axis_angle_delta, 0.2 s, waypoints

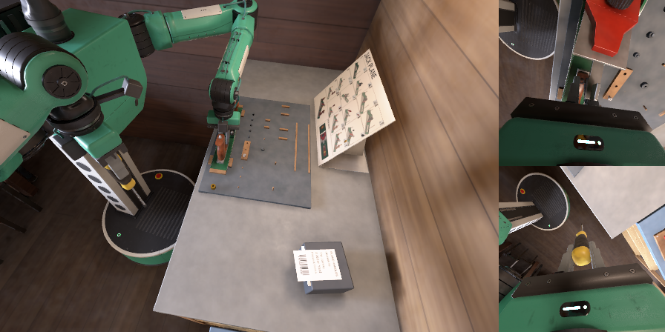R 375 -256 335, 0 1 -100, 94 -35 -1, 28. L 444 120 53, 1 -9 -100, 96 28 -1, 10. Base. Camera 694 -435 716, -15 57 -81, 95 31 4

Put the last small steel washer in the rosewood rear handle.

right position: 0.0 0.0 0.0; gripper: 0.0
left position: 0.0 0.0 -0.5; rotation: 0.90 -0.45 0.02 0.7; gripper: 0.6
base: 0.0 0.0 0.0
